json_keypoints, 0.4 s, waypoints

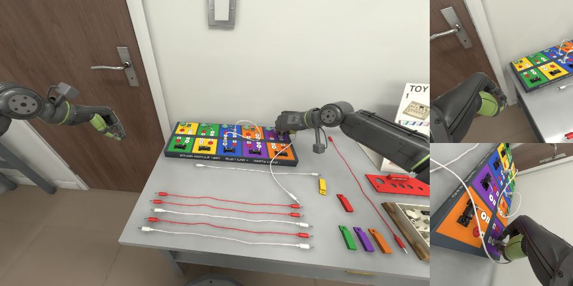R 649 -213 56, 56 -15 -82, 24 97 -1, 0, tips 15 38 123, 16 57 125, 7 45 63, -10 43 56, -22 42 51. L 467 347 142, 2 -39 -92, -100 -2 -1, 0, tips 14 -41 123, 18 -52 125, 6 -43 68, -10 -41 61, -21 -40 55. Base. Head 6 42. Camera 103 10 469, 74 7 -67, 10 -100 0
{"right": {"points": [582.2, -195.1, 154.7, 646.5, -222.6, 56.6, 651.4, -203.2, 56.4], "thumb": [14.8, 38.4, 123.3], "index": [15.9, 57.5, 125.1], "middle": [6.9, 44.5, 62.7], "ring": [-9.9, 43.2, 56.1], "little": [-22.0, 42.0, 50.7]}, "left": {"points": [465.1, 393.5, 253.0, 457.0, 346.7, 142.4, 477.0, 347.1, 142.5], "thumb": [14.3, -40.8, 123.1], "index": [17.9, -51.8, 125.4], "middle": [6.1, -43.5, 68.4], "ring": [-9.8, -40.9, 60.8], "little": [-21.2, -39.8, 55.3]}, "base": [0.0, 0.0, 0.000], "head": [0.100, 0.733]}

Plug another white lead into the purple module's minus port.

{"right": {"points": [580.1, -214.0, 138.6, 647.6, -227.3, 39.7, 648.4, -207.3, 39.5], "thumb": [19.8, 67.2, 109.4], "index": [21.9, 26.5, 108.1], "ring": [-10.2, 42.6, 56.4], "little": [-21.6, 42.1, 50.6]}, "left": {"points": [465.3, 393.0, 253.2, 456.9, 346.2, 142.5, 477.2, 346.7, 142.7], "thumb": [15.2, -43.7, 121.9], "index": [18.3, -49.4, 124.6], "middle": [6.1, -43.5, 68.3], "ring": [-10.0, -41.1, 61.2], "little": [-20.7, -39.8, 55.1]}, "base": [0.0, -0.1, 0.000]}
